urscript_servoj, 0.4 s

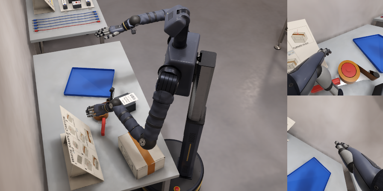R joints 45 78 -47 122 58 -35 28, 538 -273 387, 37 17 -91, 83 38 41, 30, tips 56 104 74, 26 144 97, 4 153 102, -18 145 98, -39 123 85. L joints 8 32 -36 111 10 -55 74, 492 116 129, 13 -48 -87, -96 -29 2, 96, tips 15 36 106, 21 -129 107, 4 -131 108, -12 -131 104, -30 -123 86. Torso joints 838. Base. Camera -59 1381 1648, 15 -69 -71, -97 -23 2
servoj([0.7834, 1.3627, -0.8230, 2.1289, 1.0115, -0.6179, 0.4818]) # right
rq_move(176) # right
set_thumb([0.056, 0.104, 0.074]) # right
set_index([0.026, 0.144, 0.097]) # right
set_middle([0.004, 0.153, 0.102]) # right
set_ring([-0.018, 0.145, 0.098]) # right
set_little([-0.039, 0.123, 0.085]) # right
servoj([0.1312, 0.5532, -0.6303, 1.9314, 0.1680, -0.9676, 1.2874]) # left
rq_move(0) # left
set_thumb([0.015, 0.036, 0.106]) # left
set_index([0.021, -0.129, 0.107]) # left
set_middle([0.004, -0.131, 0.108]) # left
set_ring([-0.012, -0.131, 0.104]) # left
set_little([-0.030, -0.123, 0.086]) # left
set_torso([0.838])
set_base([0.000, 0.000, 0.0000])

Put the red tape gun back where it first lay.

servoj([0.7813, 1.3637, -0.8236, 2.1284, 1.0101, -0.6142, 0.4823]) # right
rq_move(177) # right
set_thumb([0.055, 0.103, 0.075]) # right
set_little([-0.040, 0.123, 0.085]) # right
servoj([0.2916, 0.2315, -0.7760, 1.7957, -0.2537, -1.5090, 1.3758]) # left
set_thumb([0.014, 0.036, 0.107]) # left
set_little([-0.031, -0.125, 0.083]) # left
set_base([0.000, 0.000, 0.0001])
